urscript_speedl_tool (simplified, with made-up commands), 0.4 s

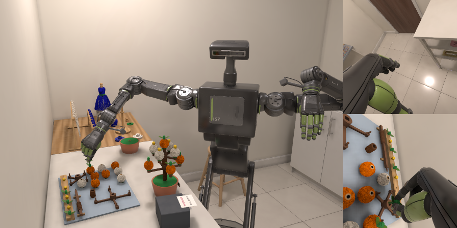R -399 611 1263, -35 94 1, -27 -9 -96, 0, tips 15 36 124, 16 54 125, 6 45 64, -10 42 57, -22 42 52. L 501 392 1037, 0 100 0, 32 0 95, 96, tips 15 12 123, 21 -106 124, 4 -106 125, -13 -107 122, -28 -104 102. Base. Camera 721, 0 29 96, 100 1 0

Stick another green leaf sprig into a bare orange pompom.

right: speedl(in_tool([0.119, -0.192, -0.022, 0.10, -0.03, 0.27]), a=5)
right: rq_move(255)
right: set_thumb([0.002, 0.011, -0.005])
right: set_index([0.001, -0.007, -0.005])
right: set_middle([0.000, 0.001, -0.003])
right: set_ring([0.000, 0.002, -0.003])
right: set_little([-0.001, 0.001, -0.003])
left: speedl(in_tool([0.000, 0.001, 0.000, 0.00, 0.00, 0.00]), a=5)
left: rq_move(0)
left: set_thumb([0.000, 0.000, 0.000])
left: set_index([0.000, 0.000, 0.000])
left: set_middle([0.000, 0.000, 0.000])
left: set_ring([0.000, 0.000, 0.000])
left: set_little([0.000, 0.000, 0.000])
set_base([0.000, 0.000, 0.000])
